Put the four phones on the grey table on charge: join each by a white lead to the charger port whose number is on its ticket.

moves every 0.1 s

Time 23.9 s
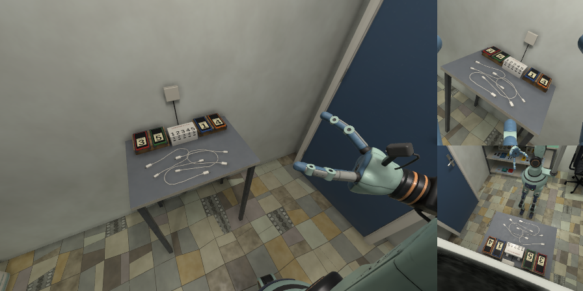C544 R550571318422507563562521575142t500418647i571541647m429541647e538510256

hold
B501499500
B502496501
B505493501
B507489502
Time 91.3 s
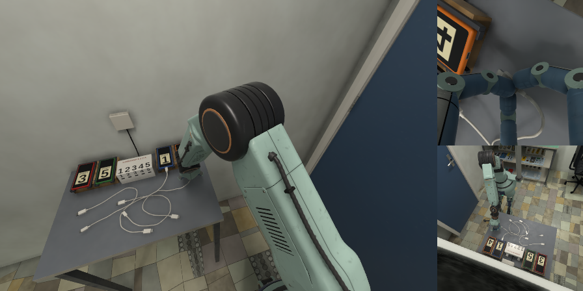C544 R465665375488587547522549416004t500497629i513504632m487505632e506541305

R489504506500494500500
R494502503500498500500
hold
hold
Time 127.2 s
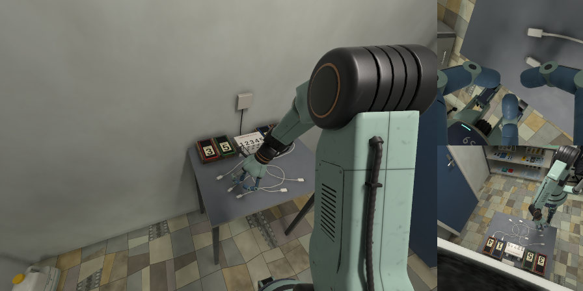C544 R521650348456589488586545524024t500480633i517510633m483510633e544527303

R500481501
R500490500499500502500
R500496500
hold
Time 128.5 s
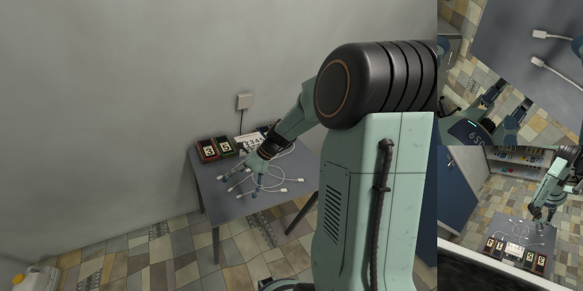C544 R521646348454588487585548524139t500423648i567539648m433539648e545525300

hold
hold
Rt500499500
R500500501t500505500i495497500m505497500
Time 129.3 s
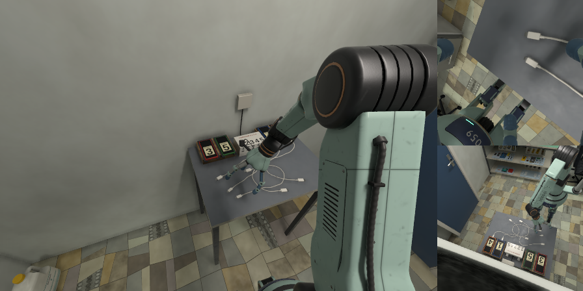C544 R524646353452587486583550525122t500430647i560534647m440535647e546528304

R524501535498498506500t500506500i491495500m509495500
R527501540498497506500t500506500i490494500m510494500
R528501542498497506500t500507500i489494500m511494500
R528502542498497507500t500507500i490494500m510494500
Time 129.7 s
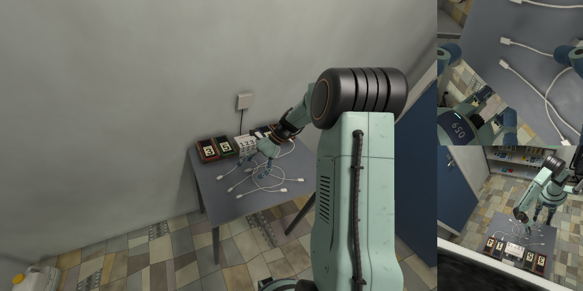C544 R535646369446582481577558526100t500438647i548528647m452528647e554539316

R528503541498497507500t500508500i490494500m510494500
R526506540498498507500t500508500i490494500m510494500
R524515536498498506500t500509500i490494500m510494500
R519525529498498505500t500509500i489494500m510494500
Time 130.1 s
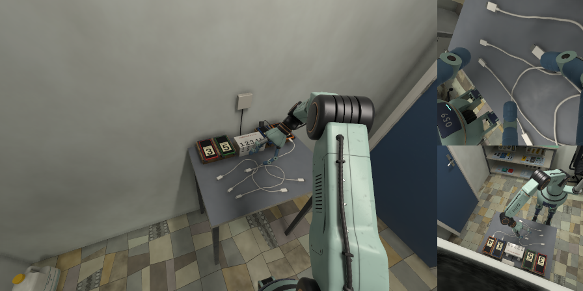C544 R547648386439575475570566527075t500448647i537521647m463521647e563559329

R512532519499499504500t500510500i489494500m510494500
R505534510500499503500t500512500i489494500m510494500
R501527503t500512500i489494500m511494500
R500516500t500512500i493496500m510494500
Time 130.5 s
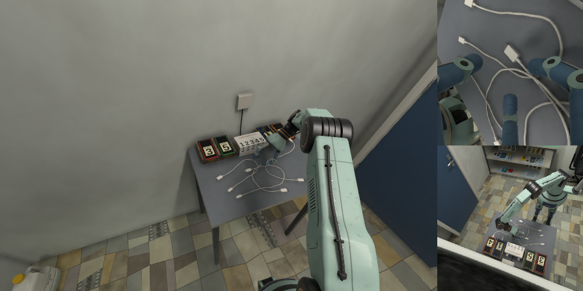C544 R550661391436572473567569528048t500461647i524514647m475515647e567576335

R500507500t500512500i495497500m505497500
Rt500512500i496498500m504498500
R500501500t500501499i497498499m503498499
Rt500503498i492496497m508496497
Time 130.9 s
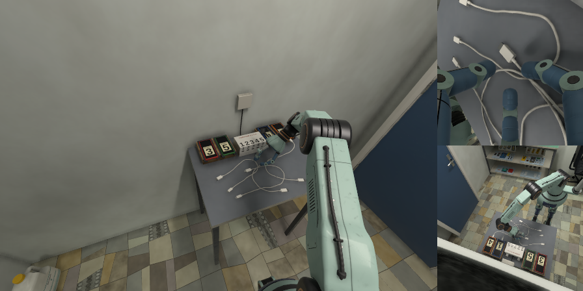C544 R550663391436572474567569528030t500474647i519511647m481511647e567577335

Rt500501499i498499499m501499499
Rt500506499i496497498m504498498
Rt500508498i494496497m506497497
Rt500508498i492495496m508495496
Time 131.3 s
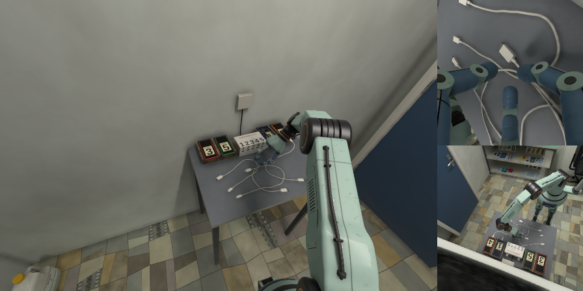C544 R550663391436572474567569528020t500478645i514508644m486508644e567577335

Rt500500502i504503502m496502502
Rt500497502i504503503m496502503
Rt500497503i508505504m492504504
Rt500500501
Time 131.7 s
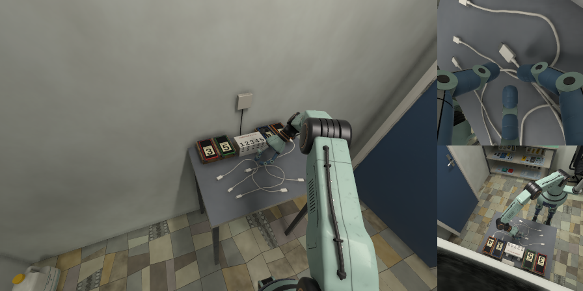C544 R550663391436572474567569528022t500478646i515509646m485509646e567577335

R497501499500500499500m497502501
R494502497501501497500
R488503494503501493500
R483504492504502490500
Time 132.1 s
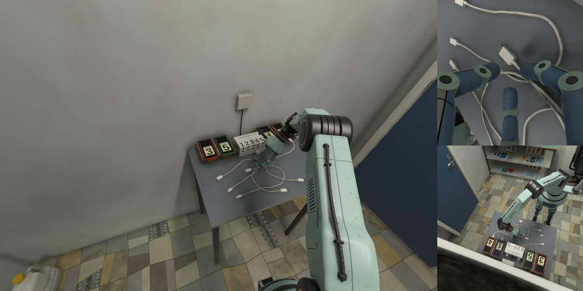C544 R547664390440576476570565528025t500479647i518510647m482510647e564572334

R478506489505502487500
R475508487506502485500
R477508488505502487500
R481509490504501491500
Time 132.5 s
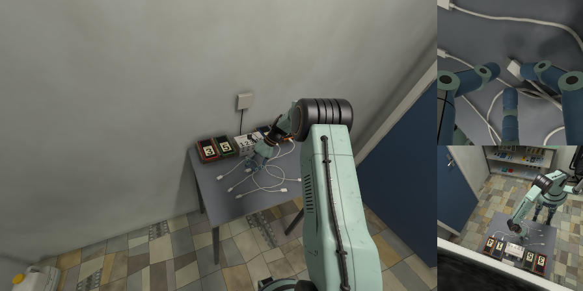C544 R538668385455588484582548530025t500479647i518511647m482511647e554559330

R487509493502501495500
R492507496
R496504498
hold
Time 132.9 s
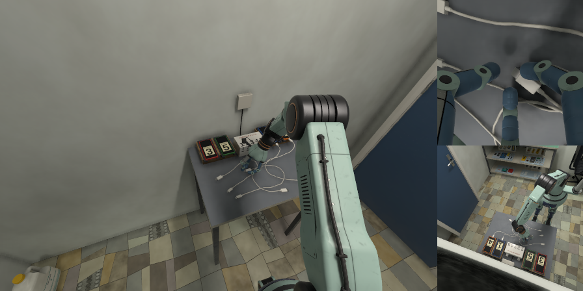C544 R534671383459590485585544530025t500479647i518511647m482511647e551557329

hold
R501504501
R501507501
R501506501
